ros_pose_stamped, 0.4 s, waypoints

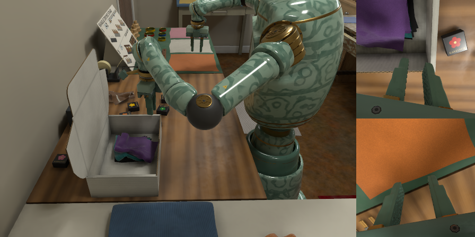R 418 -368 113, 0 -1 -100, -100 1 0, 35. L 481 279 130, -1 1 -100, -3 -100 -1, 21. Base. Camera 224 1051 648, 17 -81 -57, -98 -20 0
right_pose: {position: {x: 0.4177, y: -0.3680, z: 0.1130}, orientation: {x: 0.702, y: -0.712, z: 0.004, w: 0.003}}
right_gripper: {position: 0.0349}
left_pose: {position: {x: 0.4806, y: 0.2789, z: 0.1296}, orientation: {x: -1.000, y: 0.017, z: 0.004, w: 0.003}}
left_gripper: {position: 0.0210}
base: {forward: 0.0000, left: 0.0000, turn_left: 0.000}

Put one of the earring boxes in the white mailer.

right_pose: {position: {x: 0.4178, y: -0.3680, z: 0.1130}, orientation: {x: 0.702, y: -0.712, z: 0.004, w: 0.002}}
left_pose: {position: {x: 0.4854, y: 0.2507, z: 0.1282}, orientation: {x: -0.989, y: 0.145, z: 0.004, w: 0.000}}
left_gripper: {position: 0.0350}
base: {forward: 0.0000, left: -0.0001, turn_left: 0.000}
